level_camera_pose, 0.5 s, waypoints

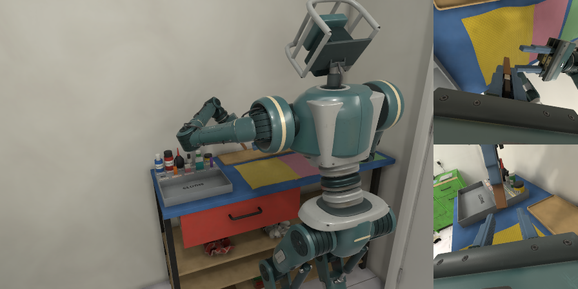R 148 552 1321, -96 28 3, 3 0 100, 40. L 74 513 1318, 55 83 -3, 83 -55 -8, 11. Base. Camera 685, -2 37 93, 100 6 0
R537638580404528503503500600040 L518628579555583497583445492011 B500500500

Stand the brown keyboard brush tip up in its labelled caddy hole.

R549641580422562497492495600040 L498626569532594490577468445009
